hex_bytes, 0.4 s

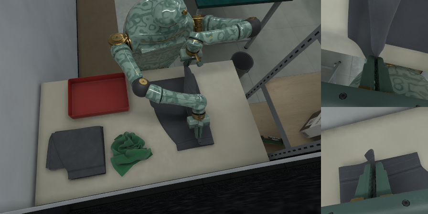R 266 1028 250, 12 77 -63, -98 0 -19, 7. L 203 916 638, -1 100 7, -98 0 -19, 4. Base. Camera 1136, 5 93 37, 100 -6 0

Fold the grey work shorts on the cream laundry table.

8068037FE800800800F5D801804800800800800FFF7B8660802
